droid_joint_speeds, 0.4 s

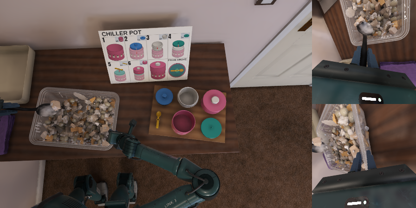R joints 103 70 -123 134 -118 34 89, 397 -164 948, 41 49 -77, -11 -81 -58, 16. L joints 84 56 -65 105 -89 85 -78, 502 215 1093, 30 -31 -90, -74 52 -42, 19. Torso joints 412. Base. Camera 263 -361 1904, 26 -1 -97, -6 -100 0

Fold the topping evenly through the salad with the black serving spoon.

[0.00, 0.00, 0.00, 0.00, -0.01, 0.00, 0.01, 1.00, 0.62, -0.40, -0.51, -0.05, 0.24, 0.89, 1.41, 0.92, 0.002, 0.000, 0.000, 0.000]
